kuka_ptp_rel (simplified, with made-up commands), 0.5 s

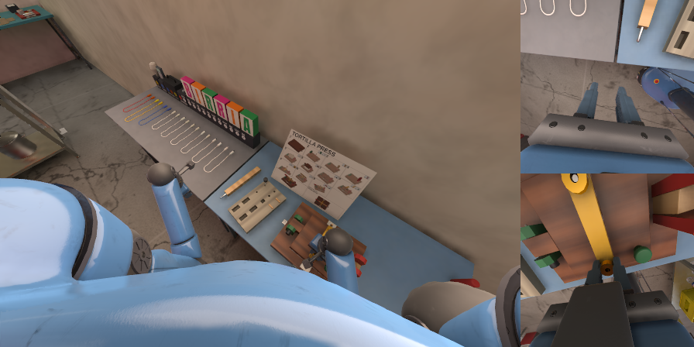R joints -9 -32 138 0 -107 46, 234 -193 124, 0 0 -100, -61 -79 1, 23. L joints 29 -4 130 0 -112 114, 381 382 198, 21 11 -97, -58 -79 -22, 34. Torso joints 808. Base. Camera 99 11 870, 53 8 -84, 16 -99 0

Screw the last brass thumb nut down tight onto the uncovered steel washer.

R: PTP_REL {A1 0.27, A2 -0.03, A3 -0.01, A4 0.26, A5 0.10, A6 59.42}
R: GRIP(0.5)
